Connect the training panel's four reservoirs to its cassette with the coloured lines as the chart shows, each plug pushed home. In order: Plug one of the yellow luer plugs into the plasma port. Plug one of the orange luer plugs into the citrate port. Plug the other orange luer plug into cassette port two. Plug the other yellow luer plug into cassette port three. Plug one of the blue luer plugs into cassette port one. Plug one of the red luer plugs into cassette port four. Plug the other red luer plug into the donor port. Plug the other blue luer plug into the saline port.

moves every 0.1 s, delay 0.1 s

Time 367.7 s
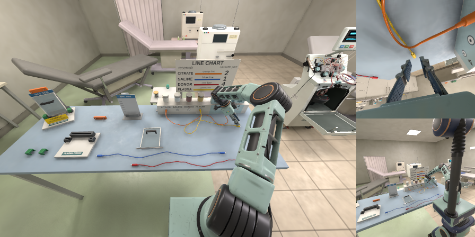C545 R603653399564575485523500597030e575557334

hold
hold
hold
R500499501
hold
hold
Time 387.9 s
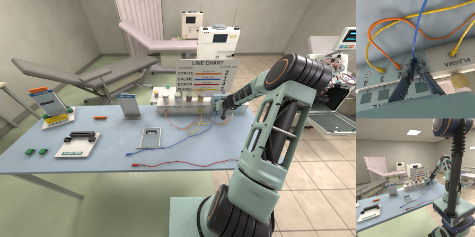C545 R571649425497579562400500496011e568530321

R500500500
hold
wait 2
R500500500500500500519
hold
hold
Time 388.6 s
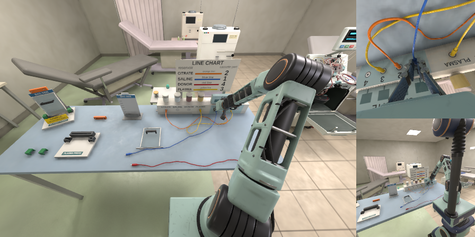C545 R571649425497579562400500496017e568530321

hold
R500498497
R501490485499502500500
R503483474500505500500
R507483467501511500500
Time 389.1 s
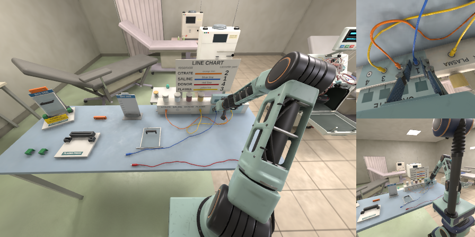C545 R571648423498579561400500497030e567528319

R513487463502516500500
R514490464502517500500
R516492464502517500500
R516495464502518500500e510493477
R517496464502518500500e506493480
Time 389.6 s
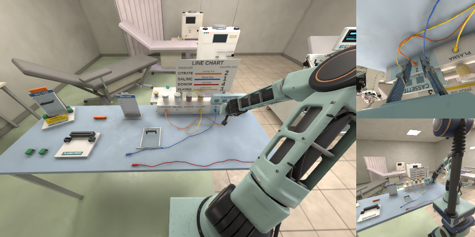C545 R579639402518576562404500528030e580520299

R518497463501518500500e500491484
R518498463501518499500
R517499463501518499500
R518499462500518500500
R519500463500518500500
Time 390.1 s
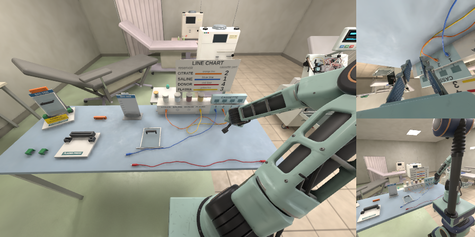C545 R587638383537574556417500556030e579516293

R519501464500518500500e495495493
R518502464499518500500e497497495
R519503465499518500500e497497497
R520504467499519500500e499499499
R520505470499518501500e501501499
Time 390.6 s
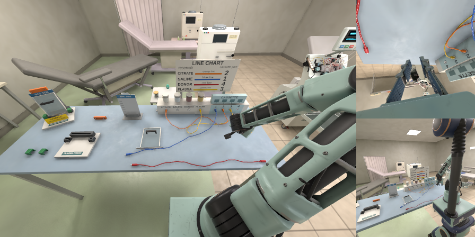C545 R599638361555574539443499582030e576513289

R521506469499518501500e503501499
R520507468499518501500e504502499
R519509466499518502500e506504498
R519511465499518502500e509505498
R518515465499518502500e512507499
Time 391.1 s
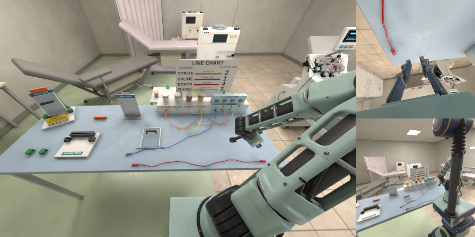C545 R610642343563576517475500597030e579514287

R515518468499516502500e514510501
R509521475500512501500e517514504
R505520485500507500500
R501512493
hold
